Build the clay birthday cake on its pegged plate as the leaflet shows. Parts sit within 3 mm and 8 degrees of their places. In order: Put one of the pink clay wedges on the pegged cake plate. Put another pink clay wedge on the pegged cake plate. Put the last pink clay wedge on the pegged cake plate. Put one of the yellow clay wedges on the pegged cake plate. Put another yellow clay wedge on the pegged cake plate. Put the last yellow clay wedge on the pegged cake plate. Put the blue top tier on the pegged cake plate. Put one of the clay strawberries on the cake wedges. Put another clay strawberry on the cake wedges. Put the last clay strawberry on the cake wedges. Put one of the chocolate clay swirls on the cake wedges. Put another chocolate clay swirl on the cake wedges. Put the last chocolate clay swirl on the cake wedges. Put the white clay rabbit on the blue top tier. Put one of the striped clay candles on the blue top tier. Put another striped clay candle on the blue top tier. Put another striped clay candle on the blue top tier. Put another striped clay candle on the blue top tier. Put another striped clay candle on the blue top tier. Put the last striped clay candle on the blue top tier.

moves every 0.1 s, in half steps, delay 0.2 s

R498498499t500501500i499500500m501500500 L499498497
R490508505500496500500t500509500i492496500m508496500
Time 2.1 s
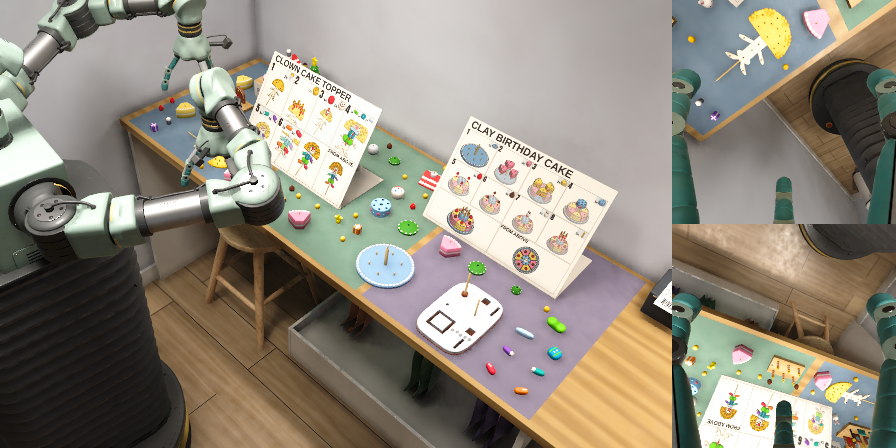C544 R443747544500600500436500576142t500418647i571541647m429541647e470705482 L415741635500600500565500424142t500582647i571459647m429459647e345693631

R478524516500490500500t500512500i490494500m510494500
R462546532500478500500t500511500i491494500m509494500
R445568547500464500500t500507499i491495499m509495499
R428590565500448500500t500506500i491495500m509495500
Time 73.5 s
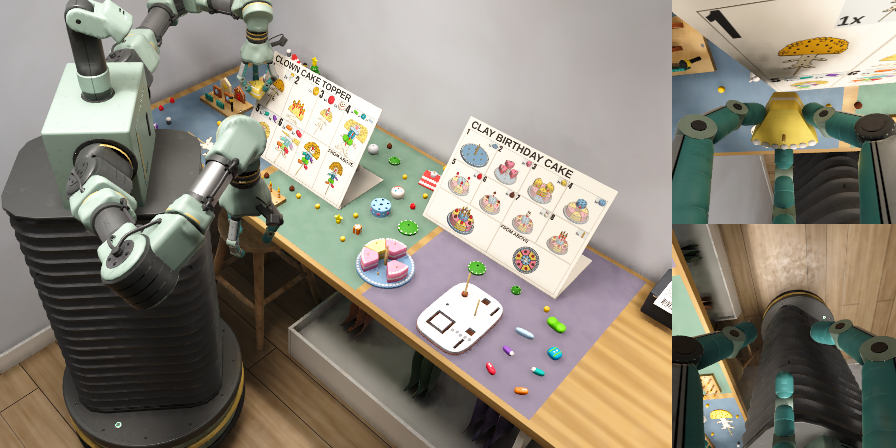C544 R466728477501600500401501484054t500465647i530517647m470518646e432691419 L451763666495600504594506466036t500526646i522487646m477487646e391710695

Lt500491497i490506496m510507496
Lt500493498i492505497m508506497
hold
Lt500492497
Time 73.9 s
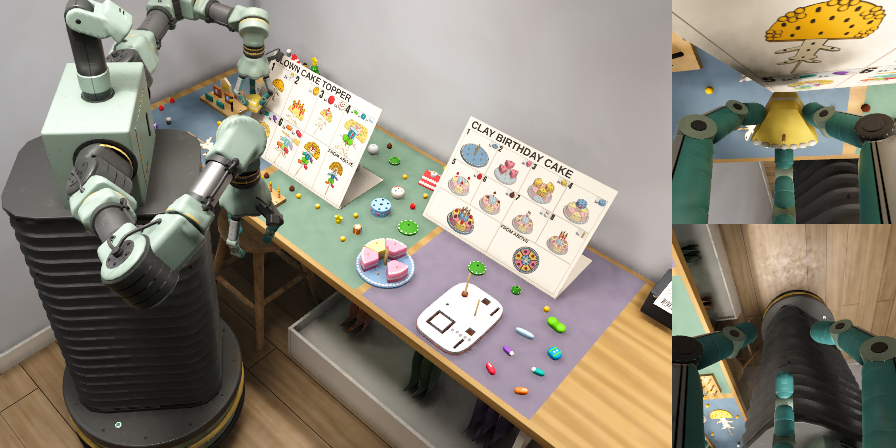C544 R466728477501600500401501484054t500465647i530517647m470518646e432691419 L449770664495600503594506466037t500527646i522487646m477487646e390712695

Lm508505497
hold
hold
hold
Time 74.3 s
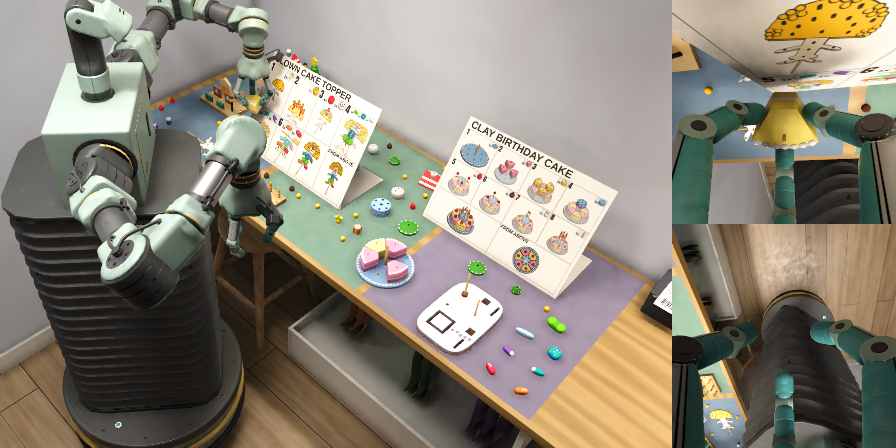C544 R466728477501600500401501484054t500465647i530517647m470518646e432691419 L449770665495600503594505465037t500527646i522487646m476487646e390712695

L497498501
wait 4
B502496502
B506490505
B512482509
B517474512
L504496493 B521466516
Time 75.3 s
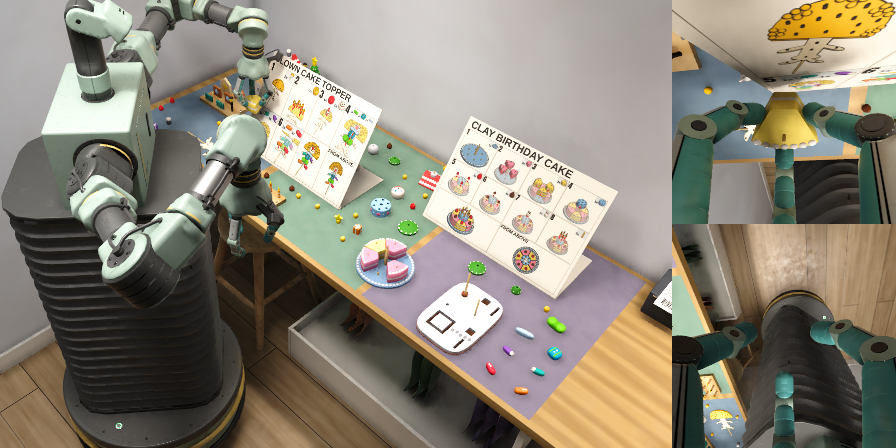C544 R468728476501600500401501483054t500465647i530517647m470518646e436691417 L449770664496600503594505466037t500527646i522487646m476487646e390712692

B525460519
Li493506497 B530454523
B533449525
B536444527
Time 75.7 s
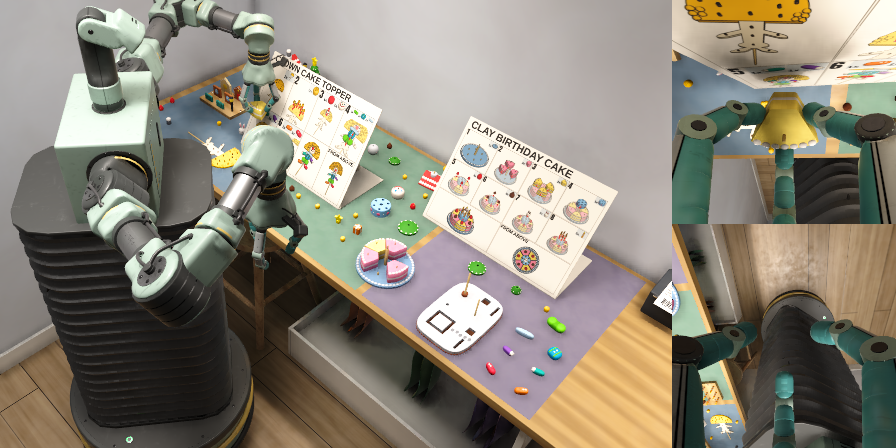C544 R482728467500600500402500479054t500465647i530517647m470518646e454691406 L455770654495600503595505471037t500527646i522487646m476487646e395712679

B538441528
B541438530
B542436531
B542435532
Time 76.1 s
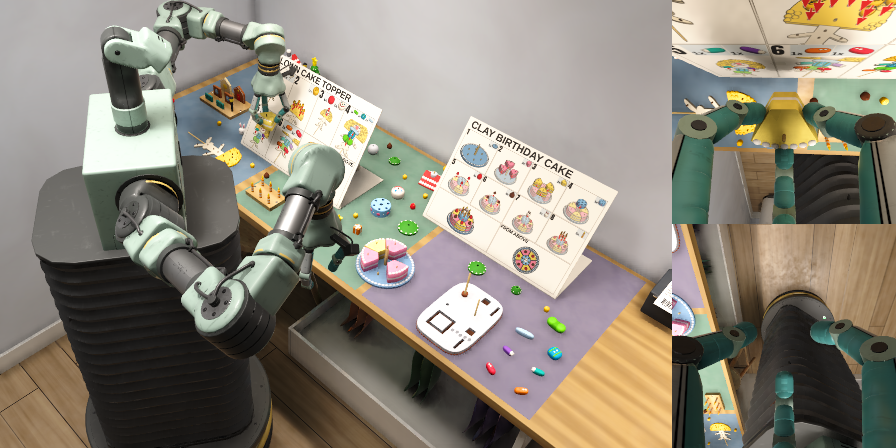C544 R505728455501600500404501471054t500465647i530517647m470518646e483691392 L464770639495600502597505478037t500527646i523487646m476487646e402712659

B542436532
B541437531
B540439529
B538442528
